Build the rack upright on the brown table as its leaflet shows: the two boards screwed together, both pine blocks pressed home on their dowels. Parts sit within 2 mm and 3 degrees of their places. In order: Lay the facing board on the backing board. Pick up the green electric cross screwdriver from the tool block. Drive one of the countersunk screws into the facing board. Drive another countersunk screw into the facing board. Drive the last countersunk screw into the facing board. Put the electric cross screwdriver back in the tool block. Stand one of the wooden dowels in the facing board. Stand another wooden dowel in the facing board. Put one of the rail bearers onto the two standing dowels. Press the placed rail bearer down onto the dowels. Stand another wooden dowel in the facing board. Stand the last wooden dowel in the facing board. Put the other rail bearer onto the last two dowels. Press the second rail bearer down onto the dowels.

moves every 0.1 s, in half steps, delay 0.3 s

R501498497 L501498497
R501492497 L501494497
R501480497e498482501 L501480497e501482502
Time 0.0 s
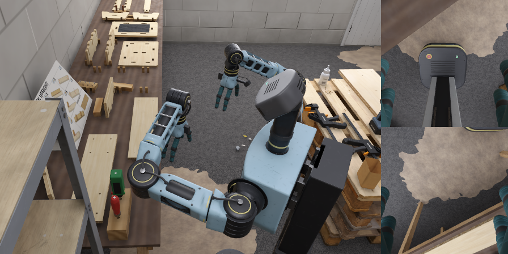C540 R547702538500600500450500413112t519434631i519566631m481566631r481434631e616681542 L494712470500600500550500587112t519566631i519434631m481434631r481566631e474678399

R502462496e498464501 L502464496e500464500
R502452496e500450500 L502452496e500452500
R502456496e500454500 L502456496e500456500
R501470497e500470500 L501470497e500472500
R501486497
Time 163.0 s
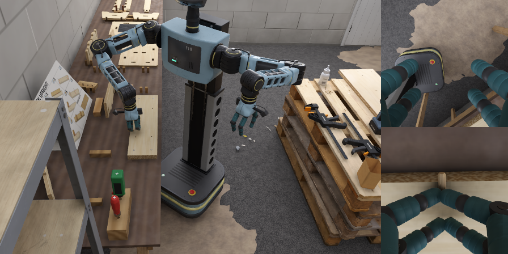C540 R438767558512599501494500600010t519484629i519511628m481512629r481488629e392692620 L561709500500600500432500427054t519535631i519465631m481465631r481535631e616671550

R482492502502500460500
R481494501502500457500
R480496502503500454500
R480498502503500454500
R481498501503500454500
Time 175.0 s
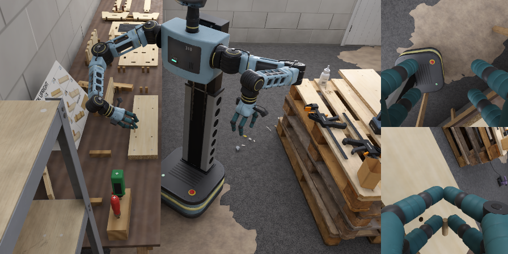C540 R440753551577561515561435454000t519492631i519506630m481511632r481491631e395694615 L561709500500600500432500427054t519535631i519465631m481465631r481535631e616672550

R502500499535528488500
R499500498535528488500i500496498
R499502498536528489500
R501504497536526489500
R501504497537526487500
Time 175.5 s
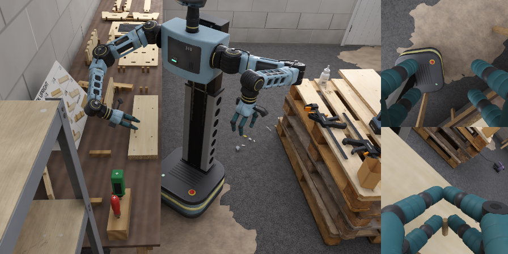C540 R441753550585551513542447426000t519492631i519505631m481511632r481491631e396696614 L561709500500600500432500427054t519535631i519465631m481465631r481535631e616672550

R501504497537526487500
R499504498537524487500
R498506497537522487500
R498508497539522486500i500497498
R498510497537522484500
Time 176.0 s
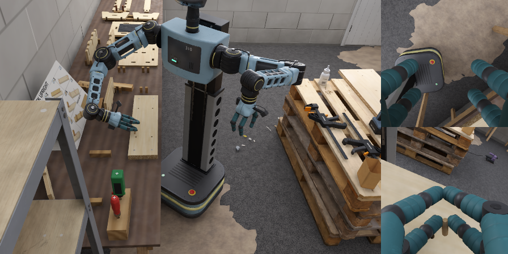C540 R441754548592539508522468408000t519492631i519505631m481511632r481491631e398699613 L561709500500600500432500427054t519535631i519465631m481465631r481535631e616672550

R498510497536520485500
R499510498528516488500
R500508500523512491500i500496499
hold
R498500501506504498500
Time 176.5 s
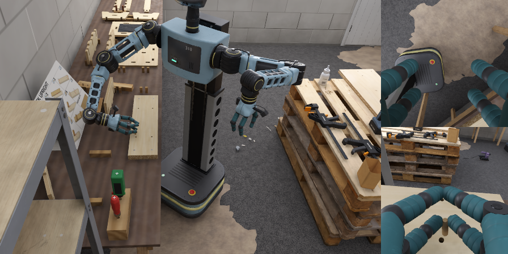C540 R441756547596527503505493400000t519492631i519506630m481511632r481491631e401703611 L561709500500600500432500427054t519535631i519465631m481465631r481535631e616672550

R499500503
hold
hold
hold
R499504503
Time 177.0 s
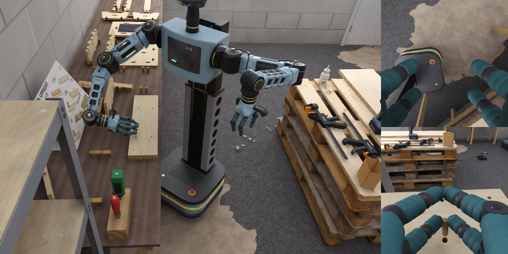C540 R441756547597525501502499400000t519492631i519505631m481511632r481491631e401704611 L561709500500600500432500427054t519535631i519465631m481465631r481535631e616672550

R499510503
R499514503
R499514503
hold
hold
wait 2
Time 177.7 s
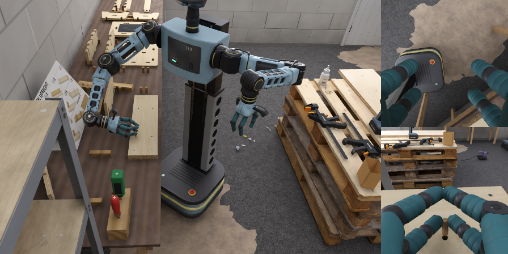C540 R440759547597525501502499400000t519492631i519505631m481511632r481491631e403705610 L561709500500600500432500427054t519535631i519465631m481465631r481535631e616672550

R501500502
R501502502
R501506502
R499506503
R499506503
R499506503
R499506503
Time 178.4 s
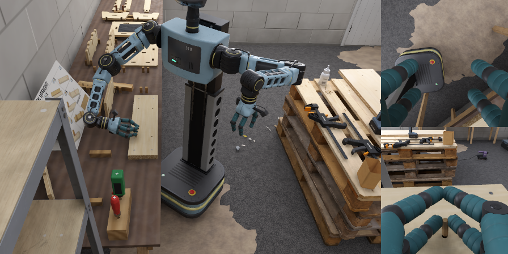C540 R441760547597525501502499400000t519492631i519505631m481511632r481491631e403705609 L561709500500600500432500427054t519535631i519465631m481465631r481535631e616672550

R499506503
hold
hold
hold
hold
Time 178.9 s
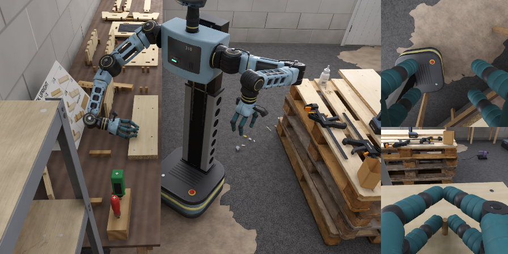C540 R440761547597525501502499400000t519492631i519505631m481510632r481491631e404706608 L561709500500600500432500427054t519535631i519465631m481465631r481535631e616672550

Rt500499499i500500499m500497498r500503498
Rt500493500i500508500m500504499r500496499
Rt500489501i500513501m500508500r500491500
Rt500491501i500512501m500508500r500491500
Ri500508500
hold
Rr500499500
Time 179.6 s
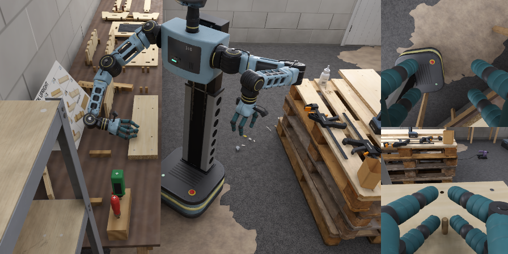C540 R441761547597525501502499400016t519483631i519515631m481516631r481484631e404706608 L561709500500600500432500427054t519535631i519465631m481465631r481535631e616672550

R501496502
R501480502
R499464503
R498462504496492505500
R498472501492484510500
R496484498489474515500
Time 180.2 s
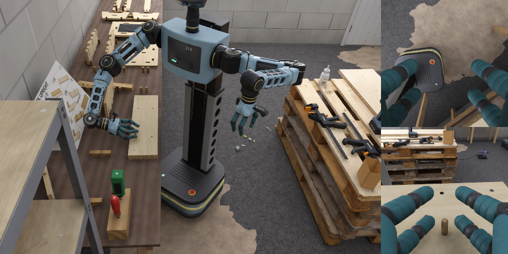C540 R441760547597525501502499400022t519481631i519519631m481519631r481481631e403705610 L561709500500600500432500427054t519535631i519465631m481465631r481535631e616672550

R497488495486468519500
R497490495484464523500
R498490497481464525500
R498492497481464525500
R496492498478464525500
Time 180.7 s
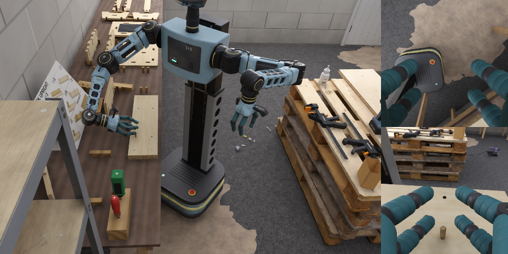C540 R440755546593535514517493402022t519481631i519519631m481519631r481481631e403700604 L561709500500600500432500427054t519535631i519465631m481465631r481535631e616672550

R496494498478464525500
R496494498478466525500
R498494497478466525500
R498496497477468526500
R497498499477468526500
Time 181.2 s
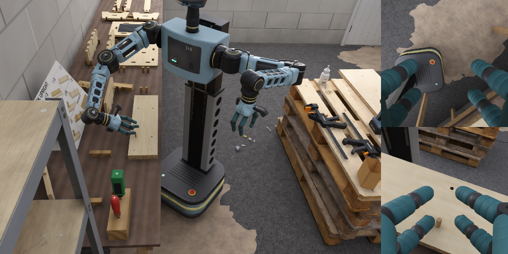C540 R439754545576556531547484413022t519481631i519519631m481519631r481481631e405693599 L561709500500600500432500427054t519535631i519465631m481465631r481535631e616672550

R497498499475468524500
R497498499475468524500
R497500499474468525500
R497500499474470525500
R497500499473470524500
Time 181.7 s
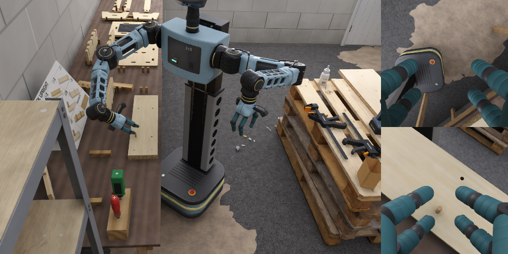C540 R438754545558573536568481429022t519481631i519519631m481519631r481481631e404687597 L561709500500600500432500427054t519535631i519465631m481465631r481535631e616672550

R497502499473470524500
R498504501471470525500
R498504501471470525500
R497506502471472525500e490468510
R496506501470472523500
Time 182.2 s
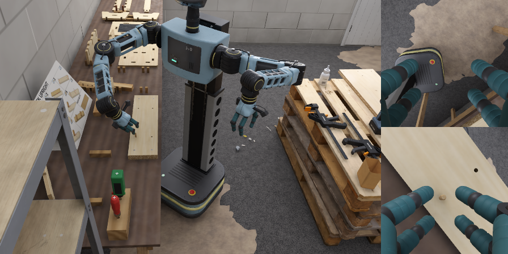C540 R437755544535589530585484451022t519481631i519519631m481519631r481481631e402681598 L561709500500600500432500427054t519535631i519465631m481465631r481535631e616672550

R497508502470474523500
R498508501470474523500
R497506502471476522500
R498506501476480519500
R499504503482484512500
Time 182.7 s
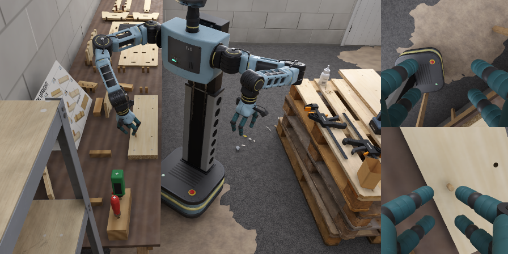C540 R436757543512598514596492473022t519481631i519519631m481519631r481481631e399675601 L561709500500600500432500427054t519535631i519465631m481465631r481535631e616671550

R499502503488492508500
R499500503495496503500
hold
hold
R497508502
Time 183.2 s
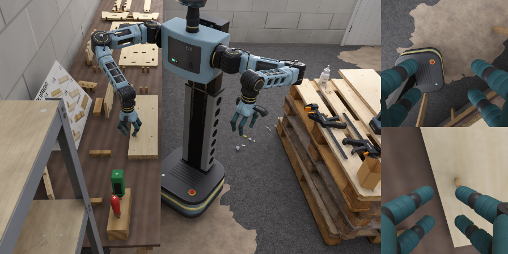C540 R435758543500600500599500486022t519481631i519519631m481519631r481481631e398672602 L561709500500600500432500427054t519535631i519465631m481465631r481535631e616671550

R496518501
R496522501
R498522501
R499520503
R499522503
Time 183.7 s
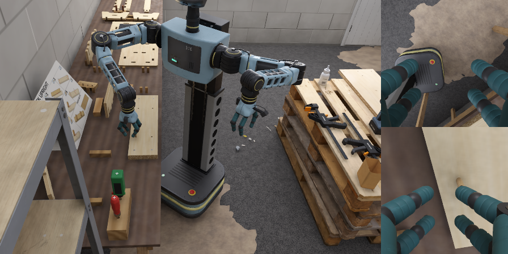C540 R435761542500600500599500486022t519481631i519519631m481519631r481481631e398674602 L561709500500600500432500427054t519535631i519465631m481465631r481535631e616671550

R497524502i500501501
R497526502i500502502
R495524503
Ri500503503
Ri500504504
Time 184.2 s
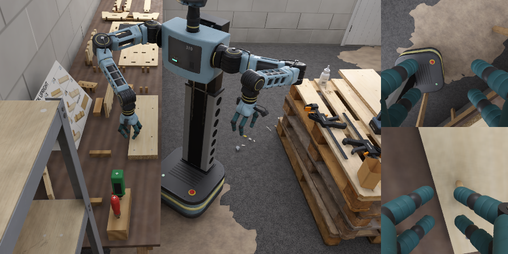C540 R435763542501600501599499486020t519481631i519517629m481519631r481481631e399676601 L562709500500600500432500427054t519535631i519465631m481465631r481535631e616671550

Ri500505505
hold
R493516505t500499500i500507505m500501500r500499500
R493496505i500508505
R491472508i500509505
R478448525498506504500
R464428547497514502500i500503501
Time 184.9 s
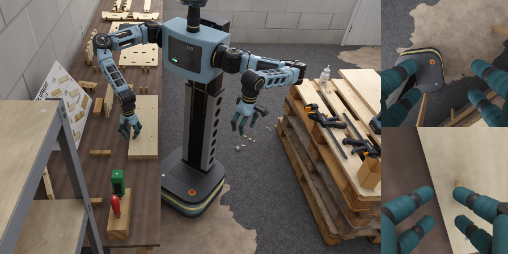C540 R435763542502600501599499486020t519481631i519517630m481520631r481481631e399676602 L562709500500600500432500427054t519535631i519465631m481465631r481535631e616671550

R446428574498520501500i500497498e457454583
R433438590500526500500i500496497e457456603
R424446598503528501500e460466618
R420450599503530501500
R420452599503528501500
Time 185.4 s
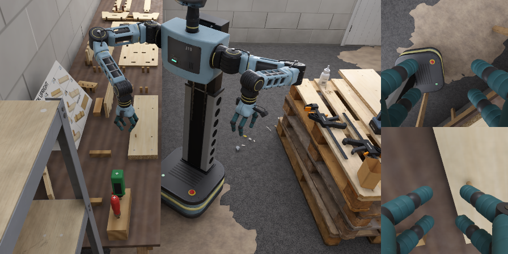C540 R428752550500600499597500478026t519480631i519522633m481520631r481480631e391667615 L561709500500600500432500427054t519535631i519465631m481465631r481535631e617671550

R421456601503528501500
R421462603502530499500
R419468604502530499500
R417478606503530501500
R416484607503530501500
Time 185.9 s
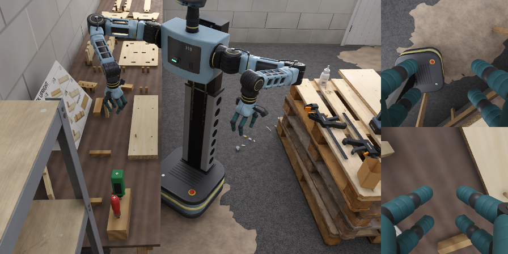C540 R411741571500600499591500458024t519480631i519520631m481520631r481480631e387666645 L561709500500600500432500427054t519535631i519465631m481465631r481535631e616672550

R416492607503530501500
R416496607501530502500
R416498607501528502500
R417500608503528501500
R417500608503528501500e556536573
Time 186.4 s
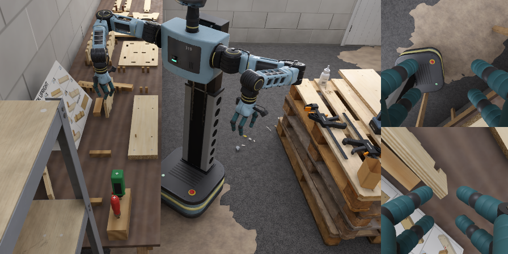C540 R393737594501600499579499438024t519480631i519520631m481520631r481480631e394673672 L561708500500600500432500427054t519535631i519465631m481465631r481535631e616672550

R416500607503530501500e551538557
R416500607501530502500
R416500607501530502500
R417502608503530501500
R417500608503530501500e528516522
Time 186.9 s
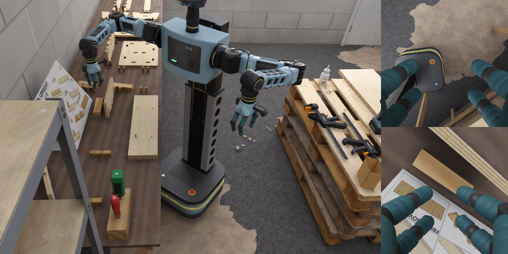C540 R373737618500600499562499422024t519480631i519520631m481520631r481480631e406681688 L561708500500600500432500427054t519535631i519465631m481465631r481535631e616671550

R416500607503530501500
R416500607501530502500
R416506607502530503500
R419514604502532503500e496500498
R425538595502528503500e490500492
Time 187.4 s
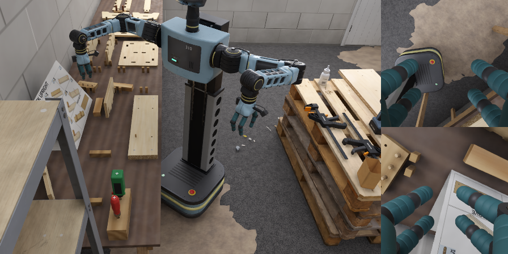C540 R357737639501600499545499411024t519480631i519520631m481520631r481480631e411684693 L561708500500600500432500427054t519535631i519465631m481465631r481535631e616671550

R437564582501520502500e488500489
R458592556501512502500e486498487
R479604529e485500486
R494594512
R498572504
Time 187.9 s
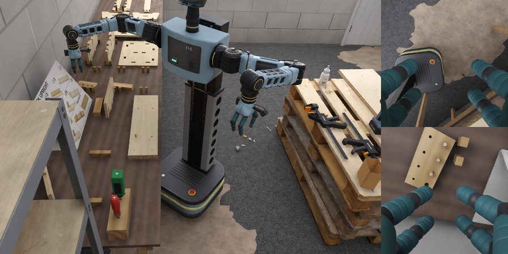C540 R341745659501600499527499404024t519480631i519520631m481520631r481480631e409683691 L561708500500600500432500427054t519535631i519465631m481465631r481535631e616671550

R501542502
hold
hold
R501500502
hold
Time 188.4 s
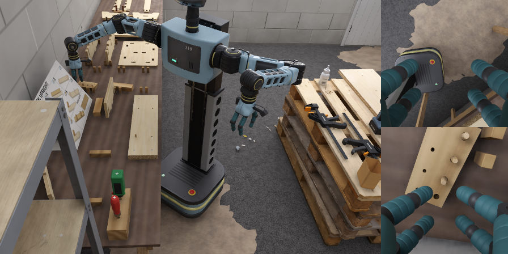C540 R339761661500600500526500403024t519480631i519520631m481520631r481480631e407683689 L561708500500600500432500427054t519535631i519465631m481465631r481535631e616671550

R501502502
R501512502e495490496
R501522502e489484491
R503528501e488482489
R502528499
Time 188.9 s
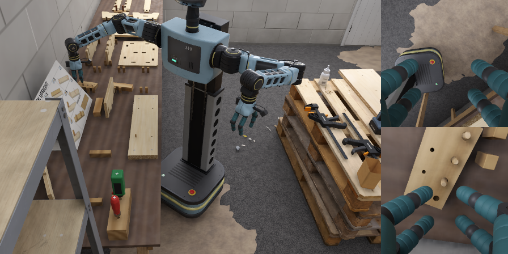C540 R339762661500600500526500403024t519480631i519520631m481520631r481480631e407683689 L561708500500600500432500427054t519535631i519465631m481465631r481535631e616671550

R503528501
R501526502
hold
hold
hold
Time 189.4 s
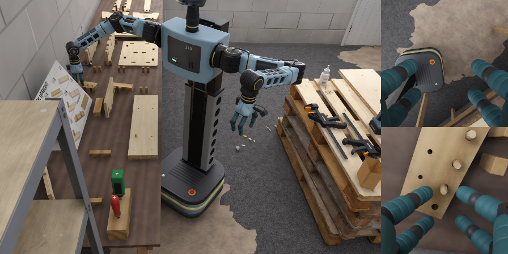C540 R339769661500600500526500403024t519480631i519520631m481520631r481480631e404680686 L561708500500600500432500427054t519535631i519465631m481465631r481535631e616671550

Rt500499500
hold
Rt500505500i500495500m500495500r500505500
R500502500e495492496
Rt500505500i500495500m500495500e494488495
R502502499t500505500i500495500m500495500r500505500
Rt500505500i500495500m500495500r500505500
Rt500505500i500495500m500495500r500505500
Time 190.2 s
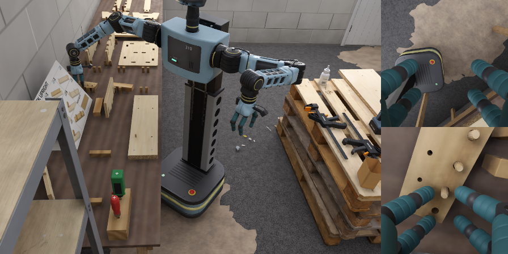C540 R339769662500600500526500403016t519484631i519517631m481517631r481484631e403679685 L561708500500600500432500427054t519535631i519465631m481465631r481535631e616671550

Rt500505500i500495500m500495500r500505500
Rt500505500i500495500m500495500r500505500
Rt500501500i500499500m500495500r500505500
Ri500500499m500495500r500505500
Rt500505498i500494497m500496498r500503498
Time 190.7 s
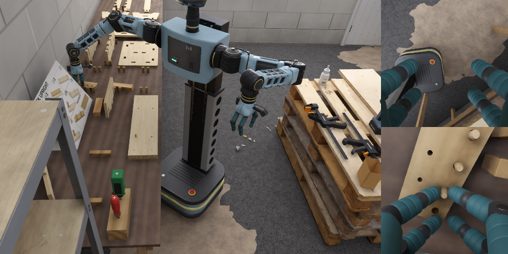C540 R339769661500600500526500403005t519489632i519511632m481510631r481490631e403679685 L561708500500600500432500427054t519535631i519465631m481465631r481535631e616671550

Rt500508497i500489496m500492496r500507496
Rt500509496i500486494m500490494r500510494
Ri500487495
hold
Rr500509496
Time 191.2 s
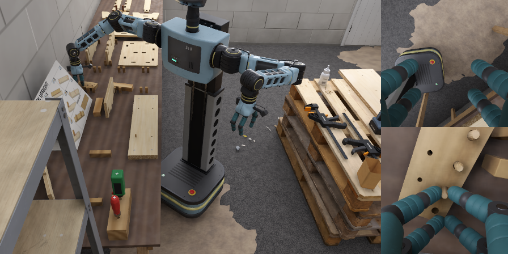C540 R339769661500600500526500403003t519491631i519510631m481506631r481494630e403679685 L561708500500600500432500427054t519535631i519465631m481465631r481535631e616671550

R501490502
R501470502
R500450500t500507498i500489496m500493497r500507497
R503436501t500506498i500490496m500494497r500506497
R503420501t500507498i500489496m500493497r500507497
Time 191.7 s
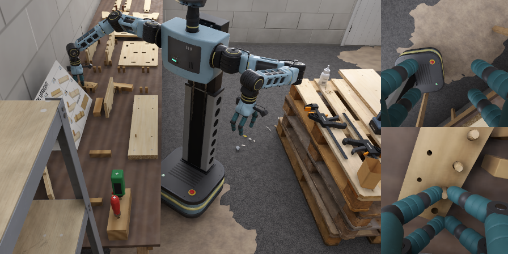C540 R339768661500600500526500403003t519491631i519510631m481506630r481494630e403679686 L561708500500600500432500427054t519535631i519465631m481465631r481535631e616671550

R503402501t500508497i500488495m500491496r500508496
R508388494i500487495r500509496
R519380482i500487494e521502520
R542392462502492499500
R566418437502480499500
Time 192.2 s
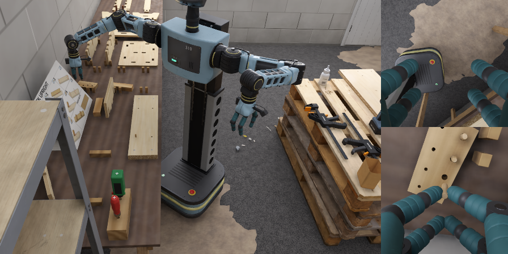C540 R339752661499600500526500403003t519491631i519510631m481506630r481494630e408678691 L561708500500600500432500427054t519535631i519465631m481465631r481535631e616671550

R585450419502470499500
R596476407501468497500e516504513
R601490404499468498500e509508506
R603498402499470498500
R603500402499470498500
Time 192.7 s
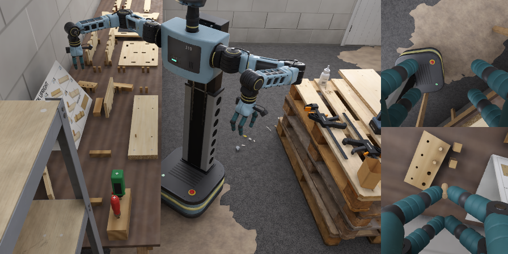C540 R351734650499600500537501407003t519491631i519510631m481506630r481494630e413678695 L561708500500600500432500427054t519535631i519465631m481465631r481535631e616671550

R603500402498470497500
R603500402498470497500
R603500402499470496500e462498466
R603500402501470497500
R601498404499470498500
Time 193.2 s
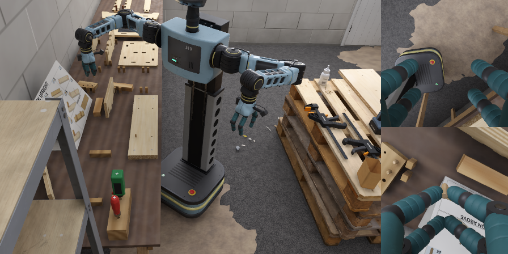C540 R372733629499600500557501418003t519491631i519510631m481506630r481494630e411677694 L561708500500600500432500427054t519535631i519465631m481465631r481535631e616671550

R601500404499468498500
R604500404498468497500
R604500404498470497500
R603500402499470498500
R603502402499470498500
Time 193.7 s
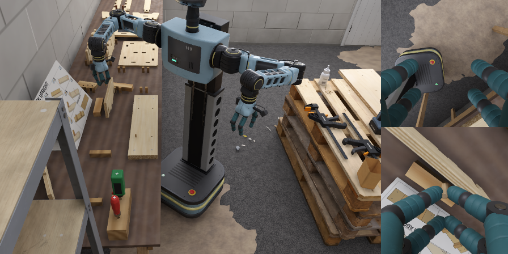C540 R393733608499600501574502432003t519491631i519510631m481506630r481494630e399675681 L561708500500600500432500427054t519535631i519465631m481465631r481535631e616671550

R603506402499470498500e453476358
R602512405498470497500e467478350
R601520406499470498500e479482347
R600532409499468498500e494494346
R598542410496468498500e511504347
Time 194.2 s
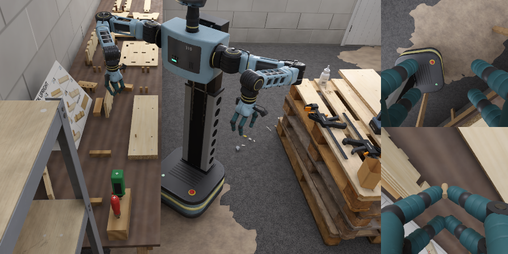C540 R415734586499600501587501450003t519491631i519510631m481506630r481494630e387670653 L561709500500600500432500427054t519535631i519465631m481465631r481535631e616672550

R597550411496468498500
R594556414496470498500
R592560415499470498500
R590562416499470498500
R589562417497470499500
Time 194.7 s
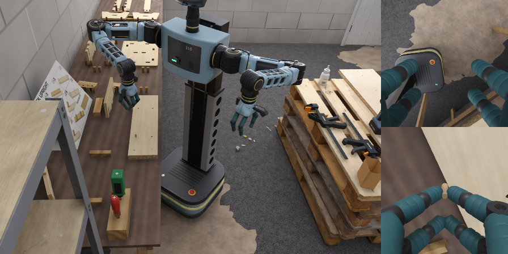C540 R436742566499600501596501471003t519491631i519510631m481506630r481494630e389671620 L561709500500600500432500427054t519535631i519465631m481465631r481535631e616671550

R585560419496472498500
R574552432496476498500
R557540449497480499500
R536526468
R519512485497492499500
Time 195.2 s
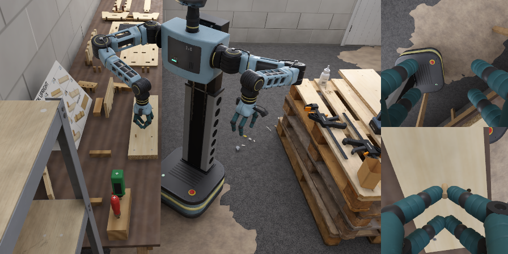C540 R454756547500600502600500492003t519491631i519510631m481506630r481494630e403680596 L561709500500600500432500427054t519535631i519465631m481465631r481535631e616671550

hold
R501500502t500506497i500491496m500494497r500505497
R499500503497500499500t500504499i500494498m500497499r500502499
hold
Rr500503499
